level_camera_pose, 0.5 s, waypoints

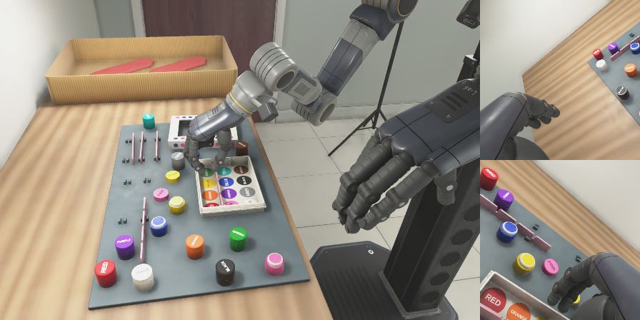R -54 443 607, -6 100 -1, -99 -6 -15, 12, tips 15 33 124, 24 61 125, 7 61 125, -10 40 60, -22 40 54. L 171 252 292, 0 100 0, 99 0 17, 96, tips 15 12 123, 21 -106 124, 4 -106 125, -13 -107 122, -28 -104 102. Base. Camera 513, 1 57 82, 100 -3 0
R486611402494600499401494485012t500500500i500500500m500500500r500500500l500500500 L543563323500600500599500517096t500500500i500500500m500500500r500500500l500500500 B500500500

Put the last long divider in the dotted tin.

R458612379500600500401500483013i500501500r500500505l501499506 L542563323500600500599500517096
